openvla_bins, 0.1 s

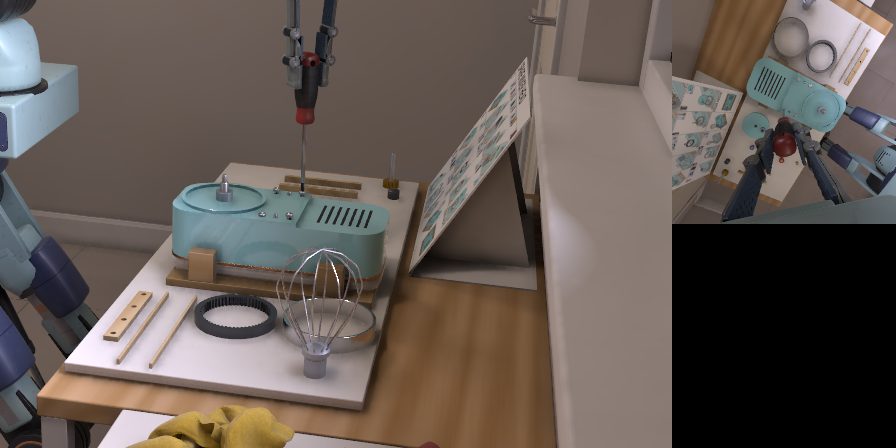R -39 -214 1518, -7 93 36, -83 14 -53, 31. Base. Camera 1366, 6 -93 -35

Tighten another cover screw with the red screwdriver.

129 128 128 127 149 136 40 128 128 128
